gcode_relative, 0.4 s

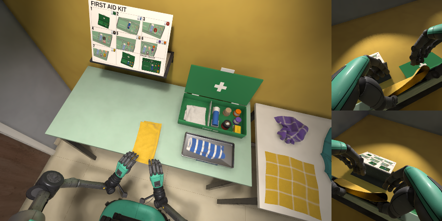R 459 -48 9, 88 45 -17, 16 7 98, 31, tips 15 22 124, 21 69 125, 4 69 125, -13 69 121, -28 76 110. L 463 47 8, 88 -44 -17, -15 8 -99, 54, tips 15 -12 124, 21 -81 126, 4 -81 125, -13 -82 122, -28 -84 109. Base. Camera 272 -130 1019, 48 7 -87, 24 -97 5

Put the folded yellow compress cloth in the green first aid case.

T1 G91 G1 X0.0 Y0.0 Z0.0 A0.0 B0.0 C0.0 S18.1
T1 M100 (thumb) 0.1 4.3 0.1
T1 M100 (index) 0.0 -6.1 0.0
T1 M100 (middle) 0.0 -6.1 0.1
T1 M100 (ring) 0.0 -6.1 0.0
T1 M100 (little) -0.1 -4.6 0.0
T2 G91 G1 X0.0 Y0.0 Z0.0 A0.0 B0.0 C0.0 S53.9
